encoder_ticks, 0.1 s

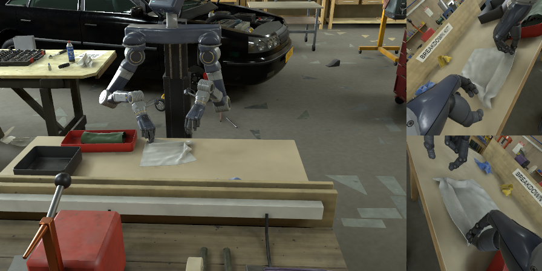R joints 71 32 -102 114 27 -67 8, 408 -91 839, 0 0 -100, 82 57 0, 0, tips 15 41 125, 26 46 124, 8 51 125, -10 43 56, -22 42 51. L joints 79 13 -90 124 20 -87 -7, 392 127 892, 0 0 -100, -88 47 0, 36, tips 15 -21 124, 24 -72 125, 6 -73 125, -10 -40 65, -22 -40 59. Torso joints 591. Base. Camera 2263 274 1744, -90 -4 -43, -4 100 -1
2850,2417,882,3341,2359,1290,2144,0,15,41,125,26,46,124,8,51,125,-10,43,56,-22,42,51,2945,2192,1028,3463,2281,1059,1967,36,15,-21,124,24,-72,125,6,-73,125,-10,-40,65,-22,-40,59,591,0,0,2048

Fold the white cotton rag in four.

2850,2417,882,3341,2358,1290,2144,0,19,71,110,19,35,119,5,38,117,-10,42,56,-22,42,51,3015,2168,942,3470,2223,1067,1999,31,15,-23,124,24,-71,125,6,-71,125,-10,-40,66,-21,-40,58,591,0,0,2048
